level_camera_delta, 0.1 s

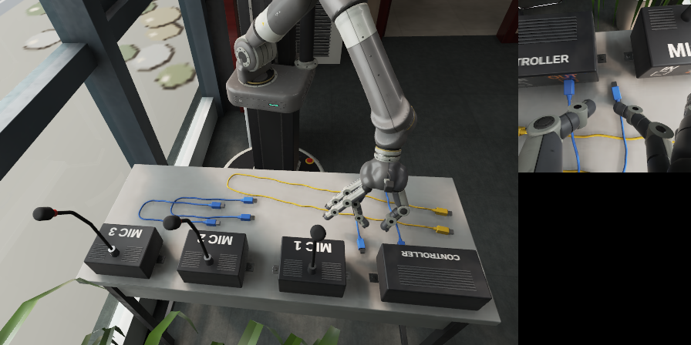R 249 755 480, -10 88 -47, -97 2 25, 27, tips 0 -26 176, 30 124 158, 0 24 178, -30 123 158. Base. Camera 831, -6 74 67, 100 8 0

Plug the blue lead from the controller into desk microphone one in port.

R476515507502503502501t500500500i500502499m500500500r500500500
